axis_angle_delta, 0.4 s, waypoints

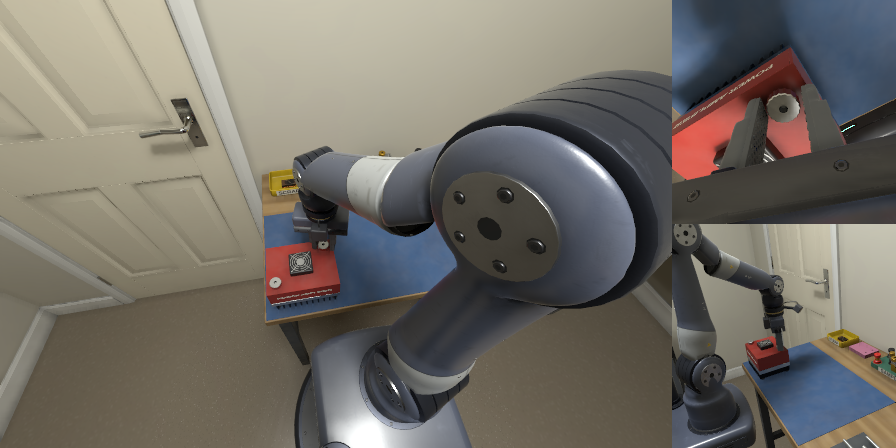R 347 114 107, 0 -1 -100, -26 -97 0, 31. Base. Camera 14 141 624, 60 -10 -80, -17 -99 0

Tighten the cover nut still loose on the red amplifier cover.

position: 0.0 0.0 -0.1; rotation: 0.00 0.00 1.00 24.5; gripper: 1.8
base: 0.0 0.0 0.0
